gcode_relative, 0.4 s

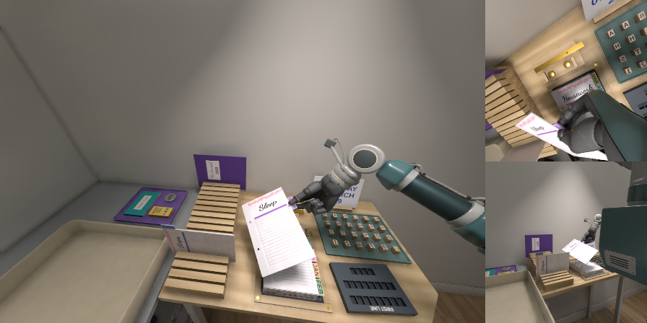R 485 -156 204, -16 91 -38, 27 -33 -90, 0, tips 15 40 124, 23 53 125, 8 53 125, -10 43 56, -22 41 51. Base. Camera 142 -5 581, 84 0 -55, 0 -100 0

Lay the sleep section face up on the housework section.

G91 G1 X-23.8 Y-58.3 Z-58.3 A10.2 B12.1 C-13.4 S0.0
